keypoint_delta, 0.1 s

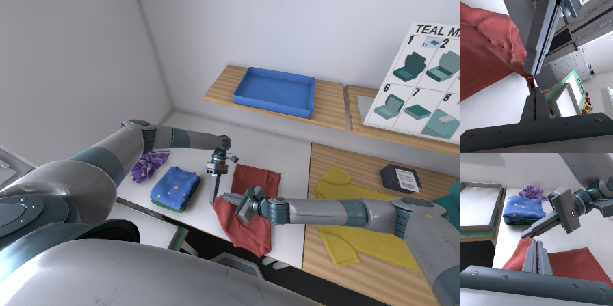R -14 690 295, -65 62 44, 56 0 83, 4. L -78 726 296, -15 57 -81, -41 -78 -47, 2. Base. Head 18 52. Camera 1594, 0 79 61, 100 0 0

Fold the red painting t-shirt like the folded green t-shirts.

R501500500497499496502499504 L498495497504505502496499500 B500500500
